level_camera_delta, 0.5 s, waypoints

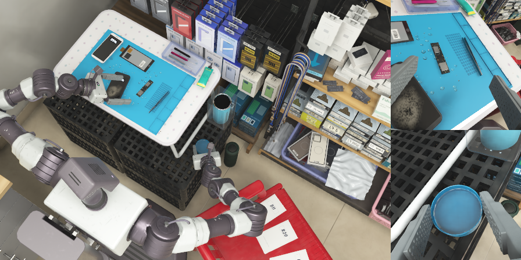R 15 1969 704, -13 62 78, 99 0 16, 65. L -287 1642 815, 80 56 22, 33 -11 -94, 104. Camera 2473, -1 93 37, 100 1 0

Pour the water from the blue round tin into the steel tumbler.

R508422509500486500496 L500500500500500500500
